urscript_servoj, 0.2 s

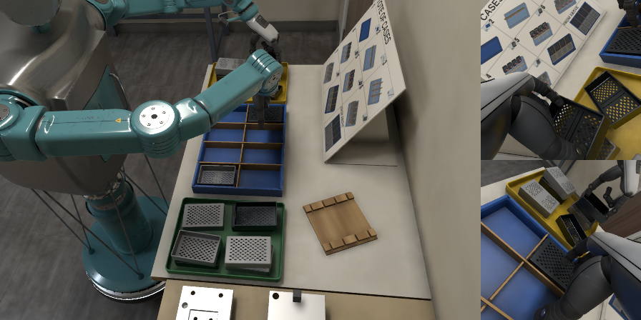R joints 93 -3 -82 48 98 -71 -43, 560 68 78, 0 -17 -99, 0 99 -17, 52, tips 15 2 125, 15 94 125, 6 44 74. L joints 53 58 -34 102 64 -71 10, 555 326 86, 0 0 -100, -94 35 0, 42, tips 17 -4 124, 19 -88 126, 5 -35 75. Torso joints 266. Base. Camera 647 -716 826, -13 63 -76, 99 11 -8
servoj([1.6208, -0.0445, -1.4371, 0.8423, 1.7115, -1.2402, -0.7472]) # right
rq_move(116) # right
set_thumb([0.015, 0.002, 0.125]) # right
set_index([0.015, 0.094, 0.125]) # right
set_middle([0.006, 0.044, 0.074]) # right
servoj([0.9277, 1.0053, -0.5998, 1.7863, 1.1111, -1.2421, 0.1703]) # left
rq_move(143) # left
set_thumb([0.017, -0.004, 0.124]) # left
set_index([0.019, -0.088, 0.126]) # left
set_middle([0.005, -0.035, 0.075]) # left
set_torso([0.266])
set_base([0.000, 0.000, 0.0000])

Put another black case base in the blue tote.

servoj([1.6368, 0.1095, -1.4350, 1.0142, 1.7433, -1.2460, -0.7254]) # right
rq_move(117) # right
set_thumb([0.016, 0.002, 0.125]) # right
set_index([0.015, 0.092, 0.125]) # right
servoj([0.9959, 0.9175, -0.6408, 1.8375, 1.0452, -1.3296, 0.2658]) # left
rq_move(120) # left
set_thumb([0.017, 0.001, 0.124]) # left
set_index([0.020, -0.093, 0.126]) # left
set_base([0.000, 0.000, -0.0002])
